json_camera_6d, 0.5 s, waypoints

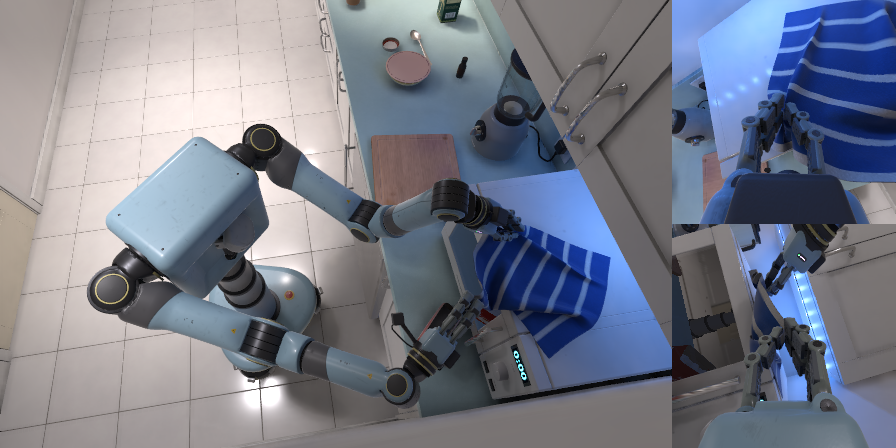R 281 158 825, 67 -73 16, 1 -21 -98, 2. L 397 16 893, 78 27 56, -25 96 -12, 3. Camera 1147, -2 -45 -89
{"right": {"position": [0.281, 0.158, 0.825], "rotation": [-0.745, -0.655, 0.131, 0.012, -0.209, -0.978], "gripper": 0.002}, "left": {"position": [0.397, 0.016, 0.893], "rotation": [0.576, 0.042, -0.816, -0.247, 0.961, -0.125], "gripper": 0.003}}

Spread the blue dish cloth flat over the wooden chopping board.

{"right": {"position": [0.281, 0.154, 0.813], "rotation": [-0.732, -0.667, 0.141, 0.031, -0.238, -0.971], "gripper": 0.001}, "left": {"position": [0.409, 0.029, 0.914], "rotation": [0.571, 0.037, -0.820, -0.248, 0.960, -0.129], "gripper": 0.006}}
